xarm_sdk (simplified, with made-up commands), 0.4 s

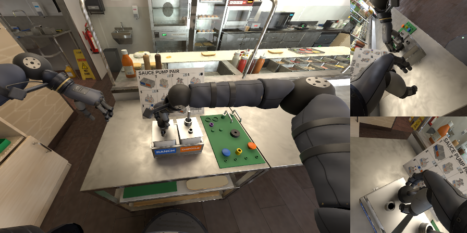R 492 82 163, 0 -1 -100, 77 64 -1, 52, tips 16 13 124, 24 80 125, 6 80 125, -10 40 63, -21 40 56. L 441 322 232, -1 0 -100, -10 100 0, 44, tips 15 -17 124, 23 -76 126, 6 -77 125, -10 -40 66, -21 -39 59. Base. Camera 132 4 562, 71 4 -71, 6 -100 0
right.set_servo_cartesian([492.2, 81.8, 163.4, -179.6, 0.7, 129.8])
right.set_gripper_position(459)
right.move_thumb(15.5, 13.1, 124.4)
right.move_index(23.7, 80.2, 125.4)
right.move_middle(6.3, 79.7, 125.5)
right.move_ring(-9.8, 40.3, 63.1)
right.move_little(-21.3, 39.6, 56.1)
left.set_servo_cartesian([440.7, 321.7, 231.8, 179.8, -0.5, -174.4])
left.set_gripper_position(391)
left.move_thumb(15.0, -17.3, 124.4)
left.move_index(23.4, -76.3, 125.7)
left.move_middle(5.8, -76.7, 125.4)
left.move_ring(-10.0, -40.0, 65.9)
left.move_little(-21.2, -38.8, 59.5)
base.move(0.0, 0.0, 0.0)

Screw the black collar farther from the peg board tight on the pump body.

right.set_servo_cartesian([493.8, 82.4, 163.9, -179.8, -0.1, 167.1])
right.set_gripper_position(456)
right.move_thumb(15.5, 13.0, 124.4)
right.move_index(23.7, 80.0, 125.4)
right.move_ring(-9.8, 41.0, 65.4)
right.move_little(-21.3, 39.5, 59.1)
left.set_servo_cartesian([440.5, 322.3, 231.6, 179.8, -0.5, -174.4])
left.move_thumb(15.0, -16.7, 124.4)
left.move_index(23.4, -76.4, 125.7)
left.move_middle(5.8, -76.5, 125.4)
left.move_ring(-10.1, -40.2, 65.5)
left.move_little(-21.5, -39.5, 58.7)
